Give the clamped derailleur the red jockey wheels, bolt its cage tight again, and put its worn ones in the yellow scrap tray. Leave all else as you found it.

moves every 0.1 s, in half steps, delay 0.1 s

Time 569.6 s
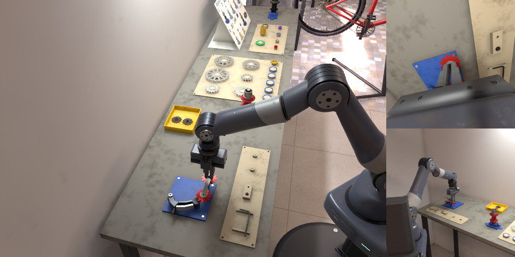C543 R506719421500600500587500451007e579620409

R504496501500622500500
R504496501500620500500
R504496499500620500500
R504496499500620500500
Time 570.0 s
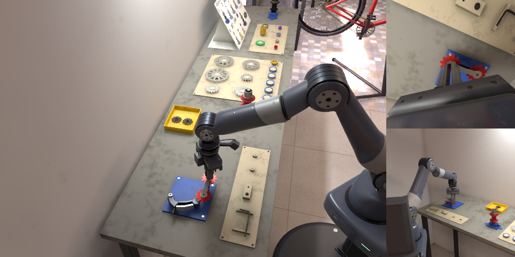C543 R506719421499600500504500400007e579620409

R504496499500620500500
R504496499500620500500
R504496499500620500500
R504496499500620500500
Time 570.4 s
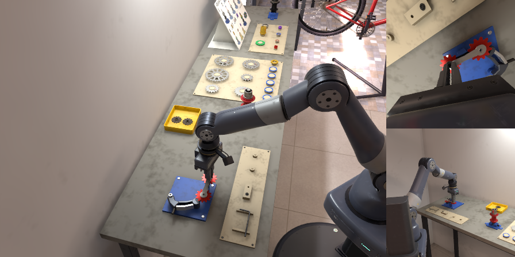C543 R506719421499600500433500426007e579620409

R504496499500622500500
R504496499500622500500
R504496499500620500500
R504496499500620500500
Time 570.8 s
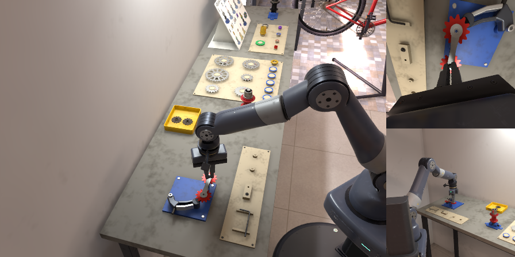C543 R506719421500600500401500517007e579620409

R503496496500622500500
R502496498500622500500
R502496498500620500500
R502496498500620502500
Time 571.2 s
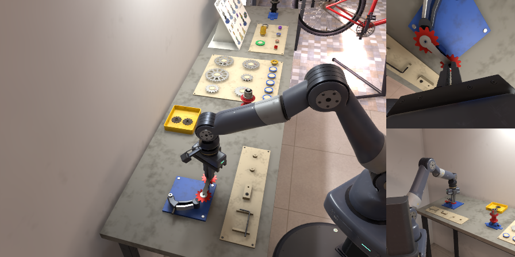C543 R506719421500600500443500582007e579621409

R502496498502610502510
R502496498502572500509
R502498498500526500500
hold
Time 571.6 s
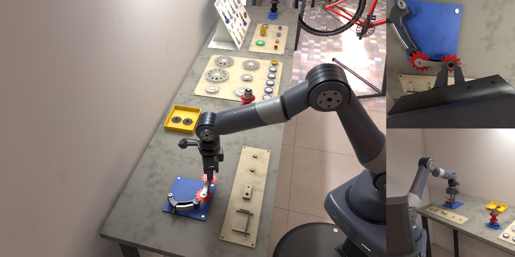C543 R506719420500600500493500600016e579620409

R502500500500492500500
R502498500500450500500
R502498500500404500500
R502498500500384500500
